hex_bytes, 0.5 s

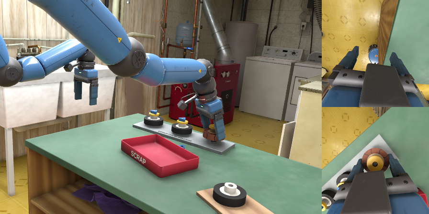R 208 333 1024, 31 94 14, 41 0 -91, 73. L -277 298 1215, 0 100 0, 72 0 -69, 94. Base. Camera 385, 2 25 97, 100 -8 0

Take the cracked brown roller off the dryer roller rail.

87588A57280080080059E800800800800800800000800800800
